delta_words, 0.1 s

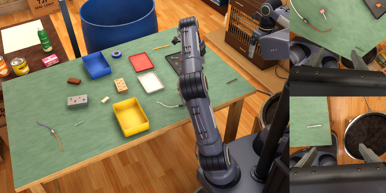R 487 838 1137, 0 100 0, 90 0 44, 110. L 182 844 1056, 24 97 -2, 55 -12 83, 70. Base. Camera 1017, -6 69 72, 100 9 0

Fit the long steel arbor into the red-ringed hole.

R right 0 tipaway 0 L right 39 down 29 away 15 tipnear 2 ccw 14 tipright 6 close 40 B500500500
